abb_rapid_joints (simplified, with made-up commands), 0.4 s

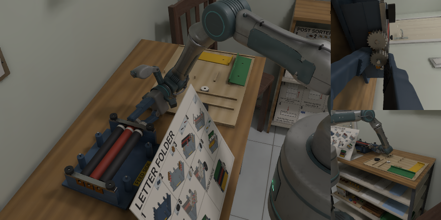R joints 27 77 76 78 92 -43, 644 -44 73, 27 96 -7, 36 -4 93, 28. Torso joints 245. Base. Camera 229 677 816, 29 -70 -65, -93 -36 -3
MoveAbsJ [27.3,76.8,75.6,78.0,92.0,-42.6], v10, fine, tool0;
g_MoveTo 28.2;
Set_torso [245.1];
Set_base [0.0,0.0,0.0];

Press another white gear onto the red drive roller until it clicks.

MoveAbsJ [27.5,76.9,75.4,77.8,92.0,-42.5], v10, fine, tool0;
g_MoveTo 15.5;
